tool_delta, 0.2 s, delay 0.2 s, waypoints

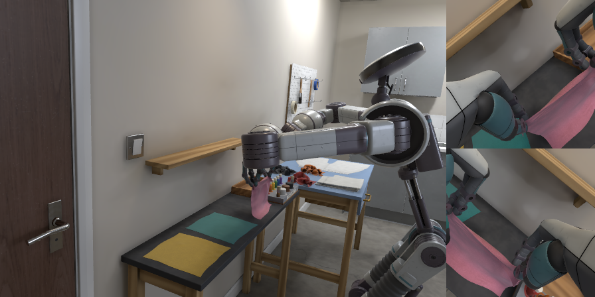R 266 459 1726, 9 100 -3, -95 10 30, 0, tips 23 53 152, 34 68 155, 5 63 152. L 172 459 1555, 7 100 -5, 79 -9 -60, 0, tips 20 -47 154, 29 -63 155, 5 -59 154. Base. Camera 1437, 1 19 98, 100 -6 0

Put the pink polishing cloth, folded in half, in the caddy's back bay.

R493534526501500500500t502523490i496480491m501495497 L496467528497500500500t505468486i499522489m502508495 B499500500
